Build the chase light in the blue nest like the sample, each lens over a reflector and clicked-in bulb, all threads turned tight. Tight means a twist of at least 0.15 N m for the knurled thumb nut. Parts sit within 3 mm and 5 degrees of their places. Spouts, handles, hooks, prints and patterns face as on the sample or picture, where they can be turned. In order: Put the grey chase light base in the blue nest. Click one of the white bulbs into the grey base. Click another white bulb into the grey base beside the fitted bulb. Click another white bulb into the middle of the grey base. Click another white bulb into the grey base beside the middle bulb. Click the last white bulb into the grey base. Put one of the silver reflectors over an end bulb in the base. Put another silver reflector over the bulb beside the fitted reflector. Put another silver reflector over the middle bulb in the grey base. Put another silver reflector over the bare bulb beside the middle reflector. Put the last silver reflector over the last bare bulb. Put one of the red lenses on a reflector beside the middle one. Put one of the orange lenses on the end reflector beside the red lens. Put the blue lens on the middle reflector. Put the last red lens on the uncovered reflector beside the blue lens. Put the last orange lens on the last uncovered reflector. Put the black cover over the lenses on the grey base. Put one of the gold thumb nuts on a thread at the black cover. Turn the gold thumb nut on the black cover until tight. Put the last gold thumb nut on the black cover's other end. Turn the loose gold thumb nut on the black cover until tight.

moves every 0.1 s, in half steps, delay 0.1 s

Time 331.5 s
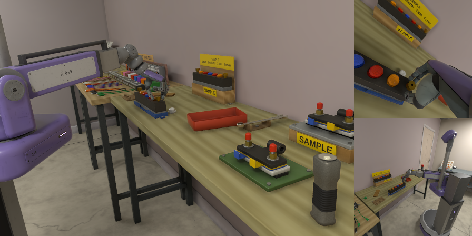C517 R473577579500600499590501543030t515525622i524570623m507570623r491531577l482531568e437528541

R503496497504384501500r500500501l500501502
R502496499504384501500l500501502
R502498499504388501500t500501500i500497500m499498500
R502498499504406501500t500504500i500494500m499494500
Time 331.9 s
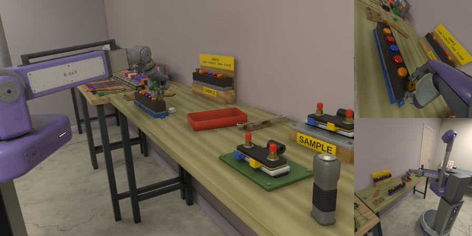C517 R473577579501600499529501596029t515526622i524570623m507570623r491531578l482532569e454528533

R502496499501428502500i500493500l500500501
R501496498501458502500t500504500i500493499m500494499
Rt500504501i500498500m500496500
Rm501500500
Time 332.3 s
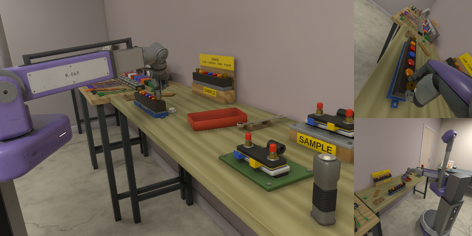C517 R474577579501600500486500599019t515530622i524564623m506564623r492531578l482532570e463528534

Rt500504500m500501500
R499498498500508500500t500505498i499495499m500496498r500500499
R498500499500546500500t501511495i498491498m499491496r500499496l501499497
R498500499500588500500t502516493i498488497m500488495
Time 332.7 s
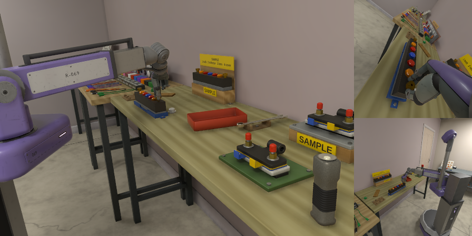C517 R474577579500600500491500600017t515532622i524565623m506564623r492531578l482532570e460528533

R497498497500612500500m500490497r500499496l502499496
R499496498500616500500t503516494m500491497r500499496l502500496
R498496499501616498500r500499496l502500496
R498498499501616498500r500499496l501499496
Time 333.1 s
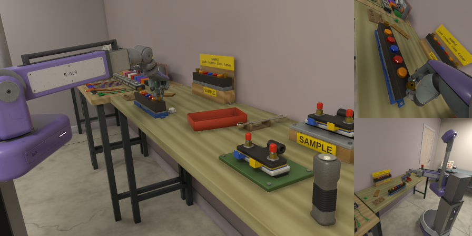C517 R473577579499600500563501577015t515532621i524563623m507562623r492530574l483531565e442528537

R498498499499618498500r500499496l500499496
R500496500499618498500
R500496500499618498500r500499496l500500497
R500498500499616498500t502513496i499493499m499494498
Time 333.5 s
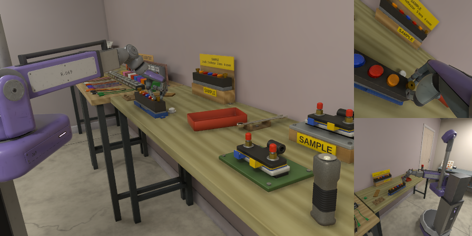C517 R473577579499600501600501505015t515532621i524563623m506561623r492529570l483530560e433528554

R500496500498616499500t501505499i500498500m500498500r500501500l500500501
R502496501498612499500t500500499i500501500m500501500r500501502
R502498501498596499500t500499500
R500498500498564501500i500502500m500501500r500500501
